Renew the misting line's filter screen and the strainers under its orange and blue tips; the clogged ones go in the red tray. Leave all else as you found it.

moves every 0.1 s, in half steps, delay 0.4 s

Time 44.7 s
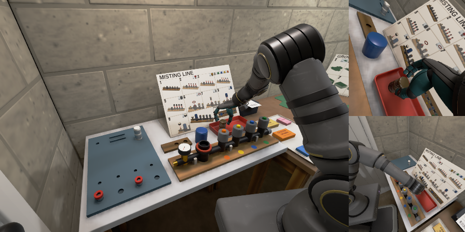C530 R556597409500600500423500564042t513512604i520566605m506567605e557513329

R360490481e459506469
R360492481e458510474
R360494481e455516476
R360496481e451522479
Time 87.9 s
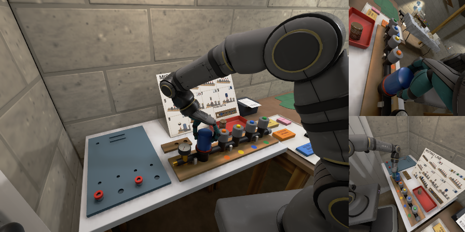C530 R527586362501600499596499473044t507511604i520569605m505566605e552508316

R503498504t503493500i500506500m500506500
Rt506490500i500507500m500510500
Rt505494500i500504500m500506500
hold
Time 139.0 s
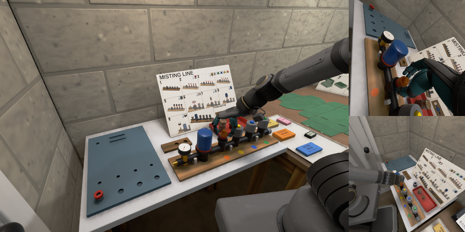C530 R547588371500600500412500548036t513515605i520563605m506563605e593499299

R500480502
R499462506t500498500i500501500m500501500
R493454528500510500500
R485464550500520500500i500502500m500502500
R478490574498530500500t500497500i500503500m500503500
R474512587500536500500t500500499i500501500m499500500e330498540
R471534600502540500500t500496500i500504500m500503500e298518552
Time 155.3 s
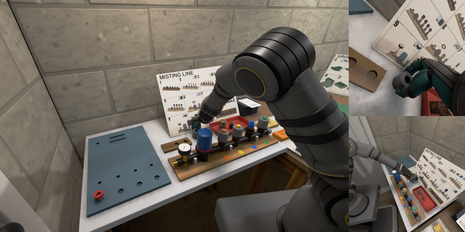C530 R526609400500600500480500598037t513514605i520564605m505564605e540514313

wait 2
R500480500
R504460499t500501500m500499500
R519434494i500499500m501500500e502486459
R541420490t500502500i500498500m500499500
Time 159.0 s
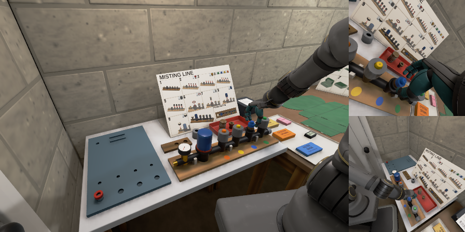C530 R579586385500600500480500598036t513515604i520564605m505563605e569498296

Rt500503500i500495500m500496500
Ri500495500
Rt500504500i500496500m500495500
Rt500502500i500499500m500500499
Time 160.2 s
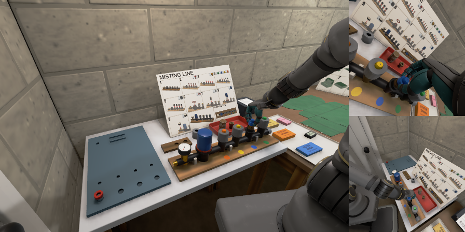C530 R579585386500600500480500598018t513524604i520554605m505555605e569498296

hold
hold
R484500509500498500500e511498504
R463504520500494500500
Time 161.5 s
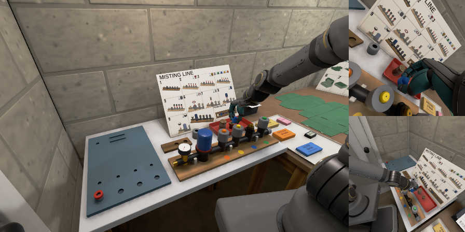C530 R563587393501600499471501596018t513524604i520554605m505554605e580498302

R401580548500484500500e481546608
R414586539500486500500e479552600
R438578528502490500500e487548580
R466564515e493536556
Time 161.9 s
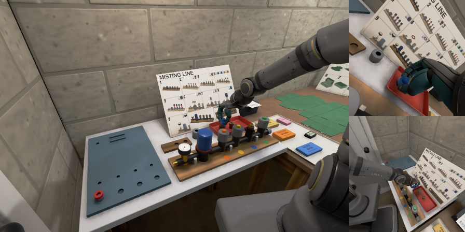C530 R552593399500600500466500594018t513524604i520554605m505554605e586501313

R485544507e499524535
R495530503e500516522
R500518502
Rt500506498i499496499m500497499
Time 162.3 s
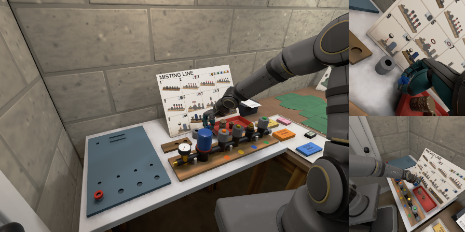C530 R539606405500600499459501591018t513524604i520554605m505554605e584509329

Rt500501500i500499500m500499500
Rt500499500i500501500m500501500
Rt500499500i500502500m500502500
Rt500498500i500503500m500503500
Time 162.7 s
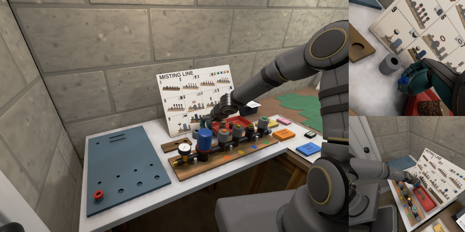C530 R538611405500600500458500591018t513524604i520554605m505554605e584512334

Rt500498500i500503500m500503500
Rt500494500i500508500m500507500
hold
hold
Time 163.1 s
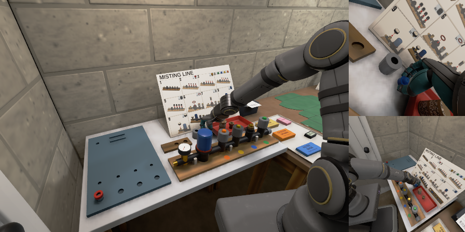C530 R538612405500600500458500591022t513521604i520555605m505556605e584512334

hold
hold
hold
hold
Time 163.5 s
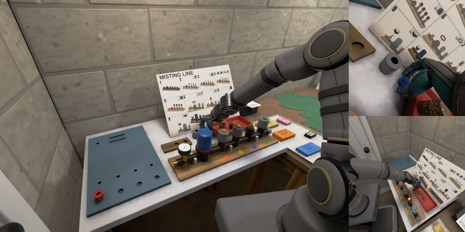C530 R538612405500600500458500591033t513517604i520563605m505563605e584512334

hold
R500480500e524500497
R504460499e545498489
R521434492e570492472
R541418482
R567414468
R588416458
R602424451
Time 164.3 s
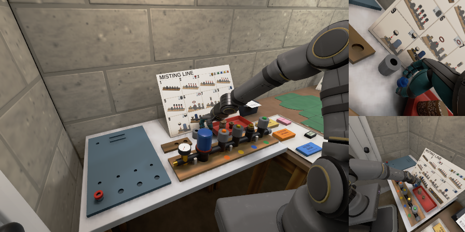C530 R538609405500600500458500591035t512515604i520564605m505563605e587512334

R610430448
R616438447
R616444447
R608454450
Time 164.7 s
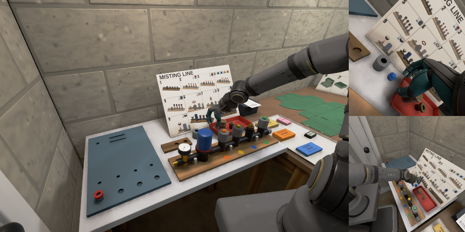C530 R546596401500600501459500591035t512515604i520564605m505563605e598508324

R595466455
R571482466
R548496476
R528504488
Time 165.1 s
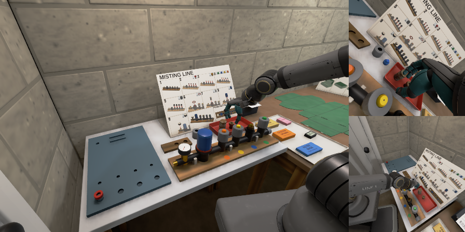C530 R564586393500600501458500591036t512515604i520564605m505563605e613508307

R515508495
R508508498
hold
hold
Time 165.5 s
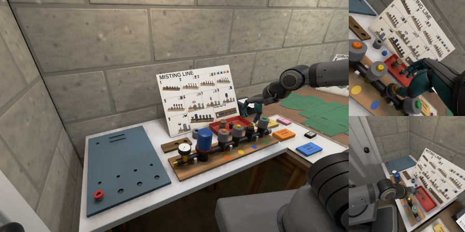C530 R577582387500600501458499591035t512515604i520564605m505563605e622513295

hold
R500514500
R502528498
R502538498
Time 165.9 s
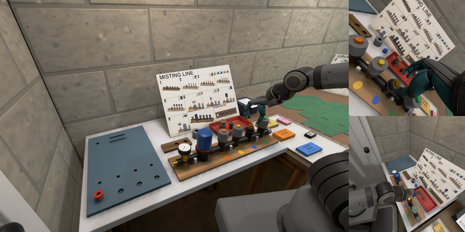C530 R579583386500600500458500591035t512515604i520564605m505563605e623514294

R502538498
R500530500
R500522500t500503500i500497500m500498500
R500514502t500509500i500491500m500492500
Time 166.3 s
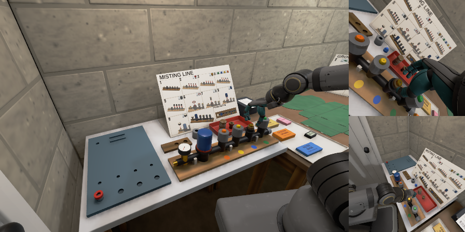C530 R579585385500600500458500591035t512515604i520564605m505563605e623514294

Rt500504500i500495500m500496500
R500504502t500505499
Rt501509498i499496499m500497499
Rt501512497i499494498m500495498
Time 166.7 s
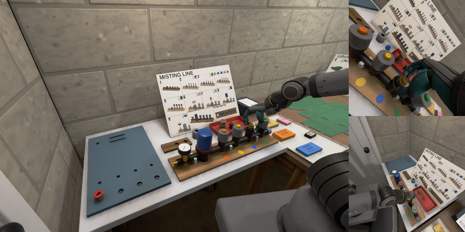C530 R579590385500600500458500591033t513517604i520562605m505562605e622513296

Rm500495499
R500500500m500494499
Rt501506499m500495499
Rt501504500i500497500m500496499
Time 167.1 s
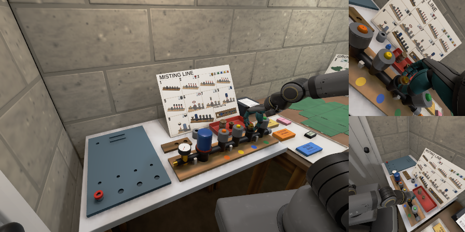C530 R579591385500600500458500591021t513524603i520557605m505558605e621513297

Rt501506499i500496500
R500492500t501507498i499496499m500495498
R500482500t501509497i499495498
R500464500i499495499m500494498
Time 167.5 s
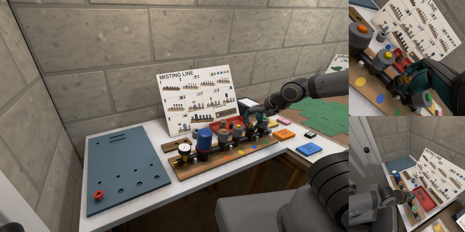C530 R579591385500600500458500591019t513525604i520557605m505558605e621513297

R500450500t501510498i499494499m500494499e517514480
R500446502t501508498i500495499m500495499e517514482
R500454502e513512485
R500470502e506506491
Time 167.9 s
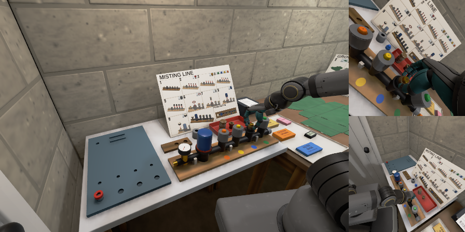C530 R579590385500600500458500591019t513525604i520556605m505557605e621513296

Ri499496499e501502496
R500494500
hold
hold
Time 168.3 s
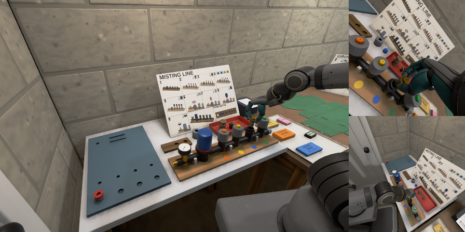C530 R579582385500600500458500591019t513525604i520556605m506557605e623515293

hold
R503504524
R504508550
R507516588
R509524617
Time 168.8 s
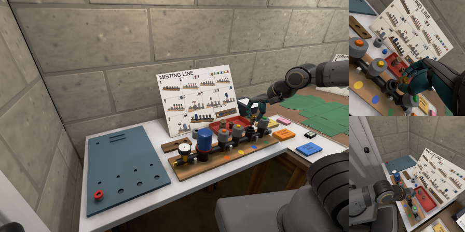C530 R579580385500600500458500591019t513525604i520556605m506557605e624515293

R510534635t501510497i499495499m500495498
R509548639t501511497m499494498
R508566621
R507584597
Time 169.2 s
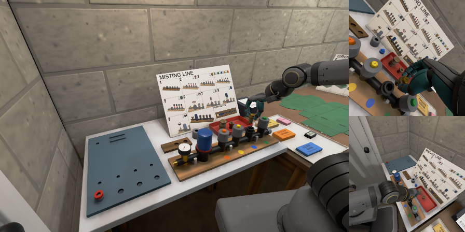C530 R580582391500600500458500591019t513525604i520556605m506557605e623515299

R504590560502500500500
R502586530
R502566510
R500548502
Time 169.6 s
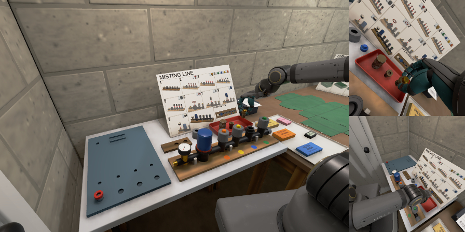C530 R581588412500600499458501591018t513525604i520556605m505556605e622521319

R500528500
R500516500t500508498i500496499m500496499
R500508500t500503500i500499500m500499500
Rt500499500i500501500m500501500
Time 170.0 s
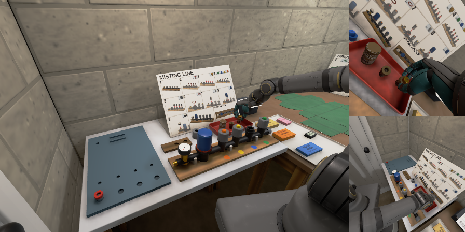C530 R582602420500600500458500591018t513525604i520556605m505556605e621528329

Rt500499500i500502500m500501500
Rt500498500i500502500m500502500
Rt500498500i500503500m500503500
Rt500493500i500505500m500506500
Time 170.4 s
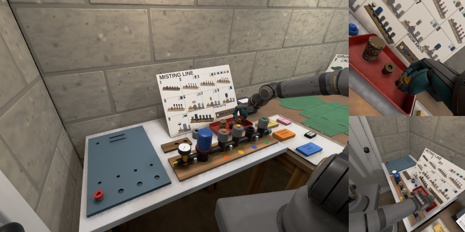C530 R581605420500600500458500591019t513525604i520556605m505556605e621529330

Rt500493500
Ri500503500m501503500
Rt500497500
Ri500501500
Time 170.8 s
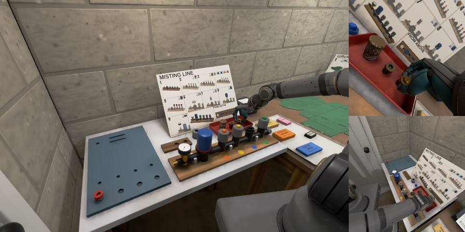C530 R581606420500600500458500591023t513523604i520559605m505559605e621529330

Rt500499500
hold
hold
hold
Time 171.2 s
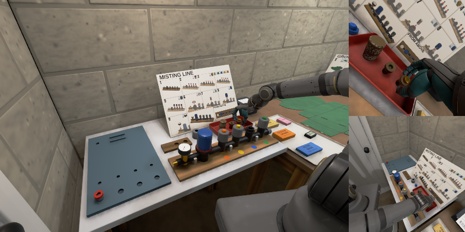C530 R581606420500600500458500591035t513516604i520563605m505563605e621529330

Re490488502
Re478478502
R500498500e470470504
R500482500e475470497
R500458500e484472489
R491428494
R478404484500498500500
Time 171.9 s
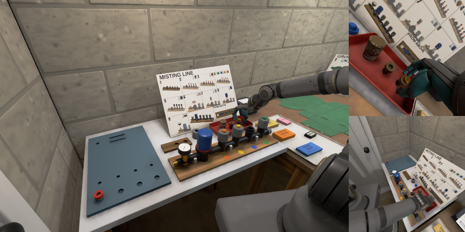C530 R581606420500600500458500591035t513515604i520564605m505563605e620528330

R451400467
R427406449500496500500
R403424433498496500500
R389442424498494500500
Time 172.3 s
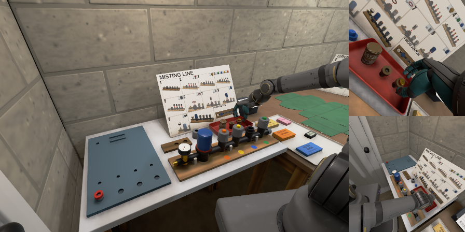C530 R581599419500600500458500591035t513515604i520564605m505563605e617523328

R382460419498494500500
R380472418498494500500
R380482418498494500500
R379488416500494500500
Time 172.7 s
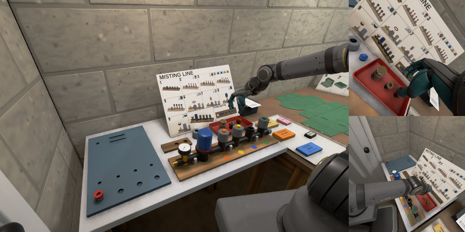C530 R569584411500600501456499590035t513515604i520564605m505563605e612513321

R379494416500494500500
R379498416500494500500
R379502416498494500500
R379504416498494502500
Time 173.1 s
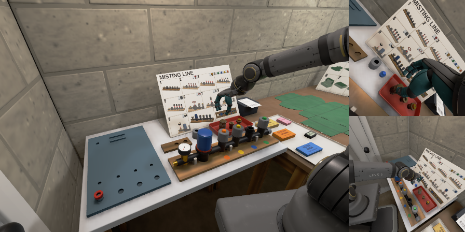C530 R550579398500600500453500589035t513515604i520564605m505563605e601505313

R379506416498494502500
R379508416498494502500
R379510416498494500500
R379512416500494500500
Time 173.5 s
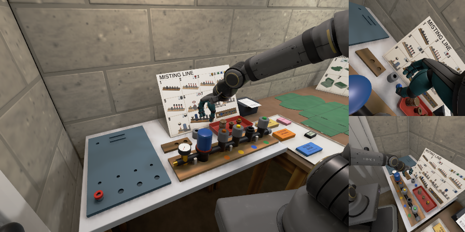C530 R530579384501600500451500587035t513515604i520564605m505563605e589499306

R379514416500494500500
R381516415500494502500
R379518416498494502500e414514458
R382520417498494502500
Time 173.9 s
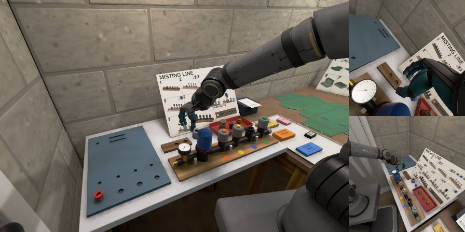C530 R511580370500600500448500585035t513515604i520564605m505563605e578498301

R380520418500494500500
R382522417500494500500
R382524417500494500500
R382526417500494502500
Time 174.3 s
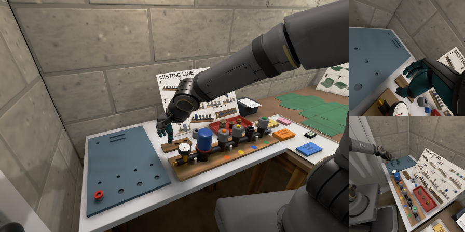C530 R491583357500600500446500584035t513515604i520564605m505563605e566499296

R382530419500494502500
R384532419500494502500
R389534424498494502500
R401534430498494502500
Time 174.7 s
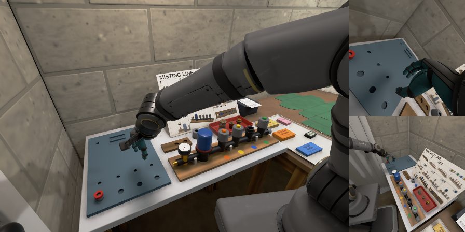C530 R472587343501600500443500582035t513515604i520564605m505563605e551504288

R422530444
R444524462
R467518478500498502500
R484512489
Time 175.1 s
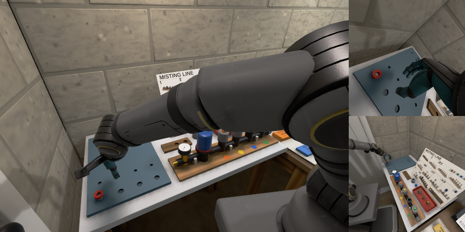C530 R453592330500600500440500580035t513515604i520564605m505563605e539512283

R493508495
hold
R498500500
hold
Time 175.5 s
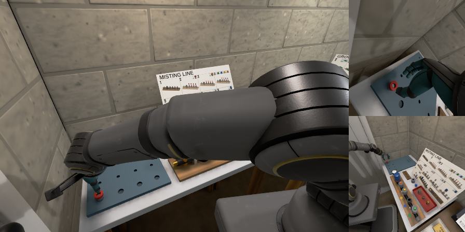C530 R444596323500600500439500579035t513515604i520564605m505563605e531519281

hold
R502500502
hold
hold
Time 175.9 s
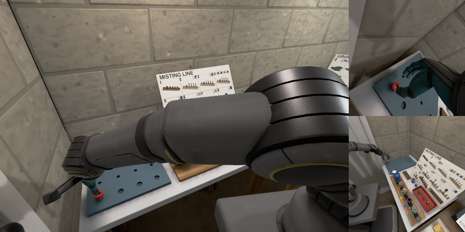C530 R443597323500600500439500579035t513515604i520564605m505563605e531520280

hold
R508510498
R513522495
R513534495
R512538498
R506532501
R504524501t500503500i500497500m500497500
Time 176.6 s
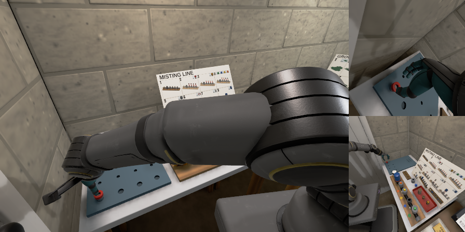C530 R443598323500600500439500579035t513515604i520564605m505563605e531521280

Rt500508500i500491500m500492500
R500506502t500502500i500498500m500498500
Rt500506499i499498499m500498499
R502502502t500502500i500496500m500496500
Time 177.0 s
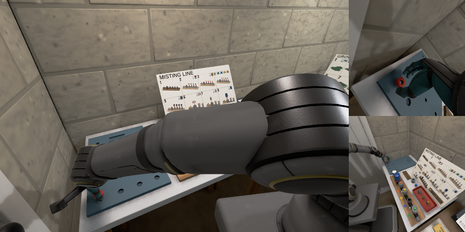C530 R445603322500600500439500579035t513515604i520564605m505563605e530522279

Rt500503500
R502500502t500502500
Rt500499500m500499500
Rt500504499i499498499m500498499
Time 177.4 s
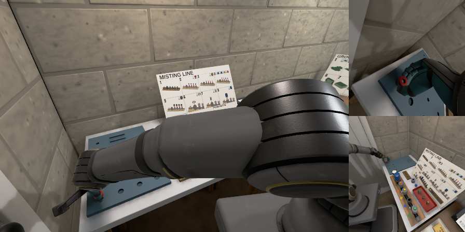C530 R445605322500600500439500579026t513520604i520559605m505559605e529523279

R502488502t501509498i499496498m500496498
R502468502t501512497i499495498m500495498
R513440506
R529414515i499495499
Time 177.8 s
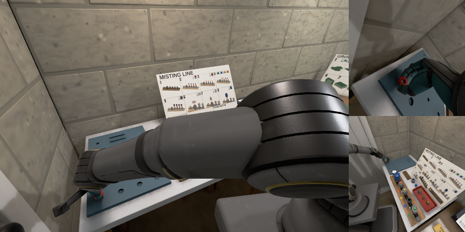C530 R445605322500600500439500579021t513522604i520555606m505556605e529523279

R554402526
R579402539
R599414548500500498500
R613428555
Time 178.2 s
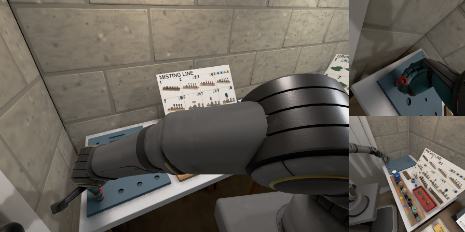C530 R445601322499600500439500579018t513524604i520554605m506555605e531521279

R619442558
R624452559
R628458560
R630464560
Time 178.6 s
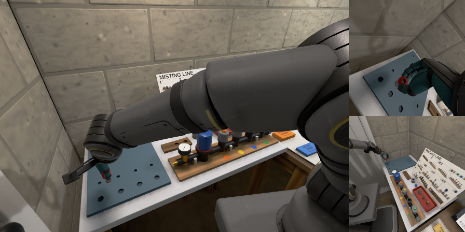C530 R455586327499600500439499579018t513524604i520554605m506555605e542510282

R630470562
R630476562
R630478562
R632480562
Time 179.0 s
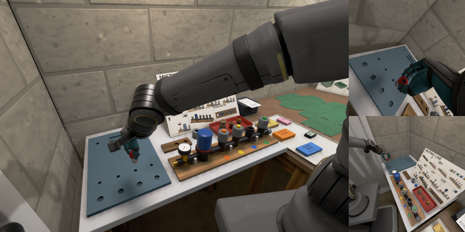C530 R474577336499600500439499579018t513524604i520554605m506555605e560500290

R632482562
R633484563
R633486563
R633490563e620560499
